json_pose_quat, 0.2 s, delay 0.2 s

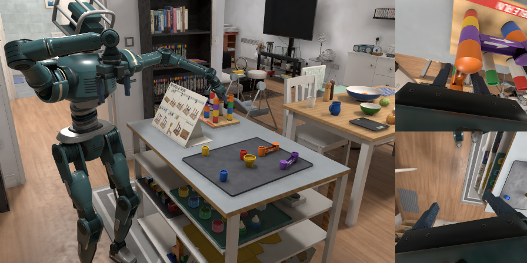R 443 -187 431, 0 0 -100, 0 100 0, 110. L 311 779 159, 19 46 -87, -91 41 1, 48. Base. Camera 1402 -973 779, -55 75 -38, 80 60 1
{"right": {"position": [0.443, -0.187, 0.431], "rotation": [0.000, 0.000, 1.000, 0.000], "gripper": 0.110}, "left": {"position": [0.311, 0.779, 0.159], "rotation": [0.212, -0.525, 0.812, 0.143], "gripper": 0.048}, "base": [0.000, 0.000, 0.000]}

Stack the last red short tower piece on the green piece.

{"left": {"position": [0.318, 0.776, 0.193], "rotation": [0.212, -0.525, 0.811, 0.144]}}
